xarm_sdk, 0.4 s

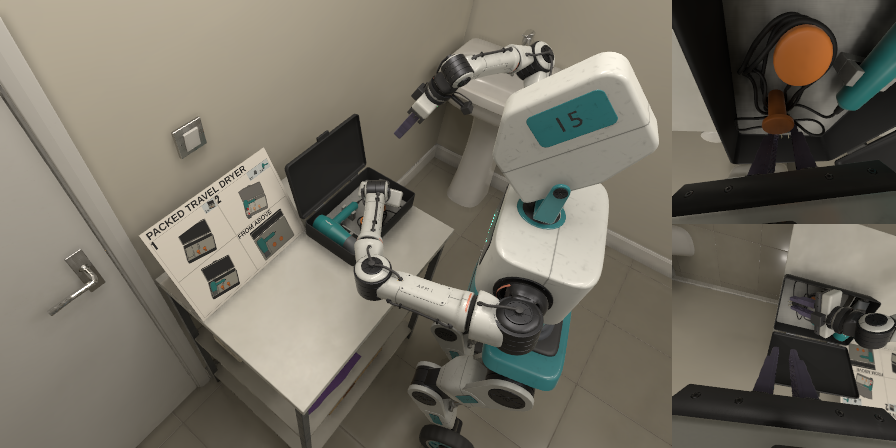R 462 -241 305, 43 -7 -90, 15 99 0, 20. L 476 -221 29, 7 -64 -77, 99 11 0, 23. Base. Camera 220 748 1106, 26 -57 -78, -90 -43 2
right.set_servo_cartesian([462.1, -240.7, 305.3, -179.7, 26.1, 171.4])
right.set_gripper_position(135)
left.set_servo_cartesian([476.4, -220.7, 29.3, 180.0, 39.8, 96.3])
left.set_gripper_position(152)
base.move(0.0, 0.0, 0.0)

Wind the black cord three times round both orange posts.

right.set_servo_cartesian([462.2, -241.0, 305.2, -179.7, 26.1, 171.4])
left.set_servo_cartesian([475.5, -220.3, 26.3, 180.0, 39.8, 96.3])
left.set_gripper_position(300)
